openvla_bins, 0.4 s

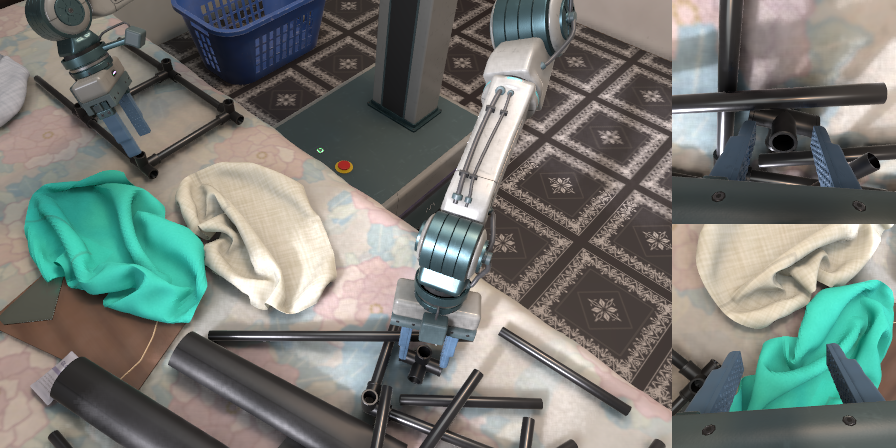R -330 -143 866, 33 76 56, 11 55 -83, 72. L 128 187 756, -5 77 63, 97 18 -14, 48. Camera 744, 0 -63 -78

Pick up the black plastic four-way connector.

128 128 128 128 128 128 167 128 128 128 128 128 128 18
